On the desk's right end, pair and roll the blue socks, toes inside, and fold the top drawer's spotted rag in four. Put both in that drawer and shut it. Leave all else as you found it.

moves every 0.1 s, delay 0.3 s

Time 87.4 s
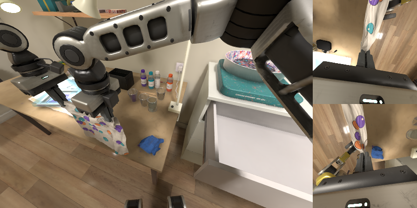C544 R462574308492600503533500594002e536503304 L413574325509600497467500406002e379522263

R512529532504501499500 L511529532504500499500e516507524
R512529532504501499500 L512529531504500499500
R512529531504500499500 L512529531504501498500
R512529532504500499500e500516503 L512529532504501498500
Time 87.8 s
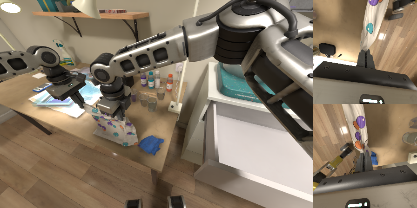C544 R466588321493600507533496594002e538512307 L418588339510600500467503406002e386526274

R511529532504501499500 L512528531505500499500
R510527529504501499500 L511527529505500499500
R509522523503500499500 L509522524
R507516517502500499500 L506516518502500499500
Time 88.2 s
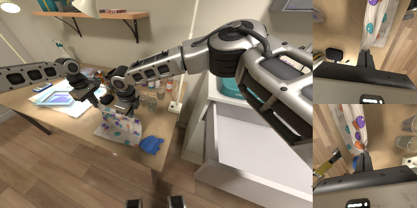C544 R471601335495599512533490594002e538520309 L423601353512599505466509406002e395533284

R503508509 L503508509
L501502502
R500500500 L500499500501500500500
hold
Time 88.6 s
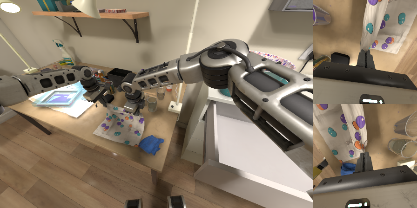C544 R475610345496599515533487593002e537526309 L426610362513599509467513407002e402538289

R500500500
hold
hold
R499501493498499500500 L498501491498499502500
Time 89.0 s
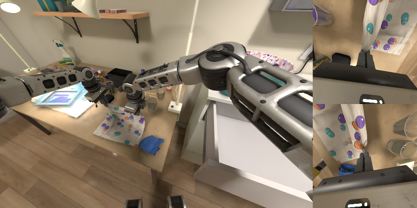C544 R475610345496599516533486593002e537527309 L426610362513599510467514407002e401538289

R498504485495498500500 L497504480496498503500
R497507476493497500500 L496507470494496504500e487495491
R496510471492496500500 L493511464493496505500e485494488
R495514470493497499500 L493514464494497505500e486497488
R494517470495498499500 L492516467497498504500
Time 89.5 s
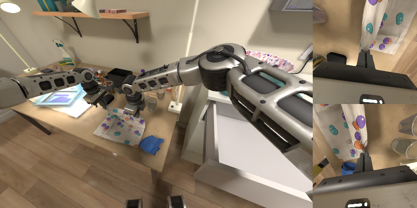C544 R474612339496600509530493595002e538528309 L425612354509600505470507405002e398536286

R493518471497499498500 L492518469499499503500
R493519472498500498500 L492519472
R493520476499501498500e491516497 L494521477500500502500
R494521482 L495522481e495505494
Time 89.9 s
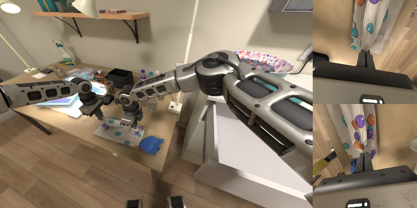C544 R471620324498600501527500596002e535532309 L421620338502600500473501404002e391537280

R497521492500500499500e496520497 L498520491
R500519501e499521497 L500518501
R502517506e500519498 L502517506
R503513508500500500532e501512498 L502513508500500500532
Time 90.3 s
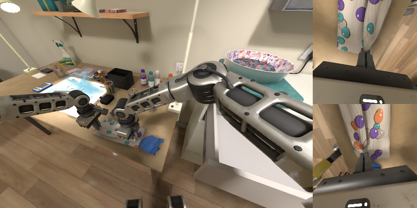C544 R469629318500600500527500596002e532538308 L420629332500600500473500404002e388539276

R502507504 L501508504
R500501500500500500540 L500502500500500500540
R499500497500500500527 L499501497500500500528
R499497498500500501500 L499498497
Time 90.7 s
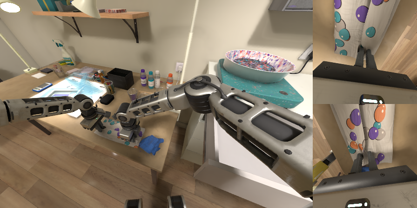C544 R470633320500600500527500596050e532544307 L420633334500600500473500404047e391542279

R500488500 L499489499499500499500
R501477500501500502503 L500477500499499498500
R503464499501501504500 L500464501499495498500
R507459498501502505508e523467508 L500458502498489499506
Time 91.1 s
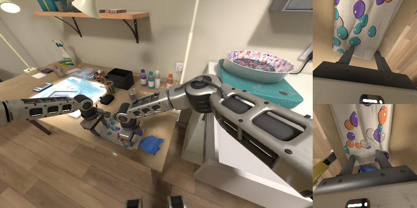C544 R470630319499600500527500596064e533543307 L420630333501600499473500404062e390541278

R514469495502503505500e526471507 L500469503497478501500
R521485492502505504509 L499485504497468504506
R524494491502506504500 L499493504496463506500
R523495490502506505508 L499493504497462507505
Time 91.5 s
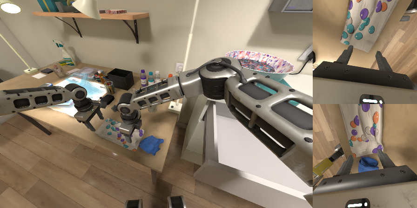C544 R473617318492600503530499596072e543532311 L420617334503600498492498400068e388535276

R523495489502506505500 L500494503497463507500e509494510
R524495490501506504509 L500494503497463506505
R524495490501506504500 L500494503496462506500
R523495490502506504507e528490497 L500494503496463506504
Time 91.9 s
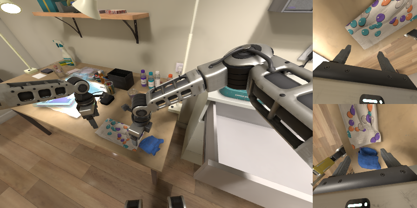C544 R484614314486599507538499592089e556526312 L420613336496600492547495412079e391533280

R521495491502505504500e525491496 L500494502497466506500
R519495492501504504503e523495495 L500495502498470505500
R514496494501503503500 L500497502498478503500
R509498496500502501500 L501498501499485502500
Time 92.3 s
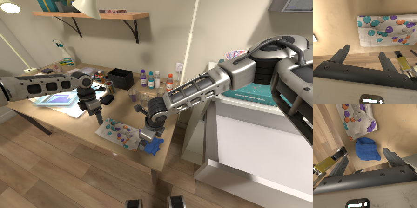C544 R494611310480597511546499589105e568523310 L420610337494598484587497450088e395532284

R504500498500501500500 L500499500
L499500500500498501503
hold
R500500500 L500500500
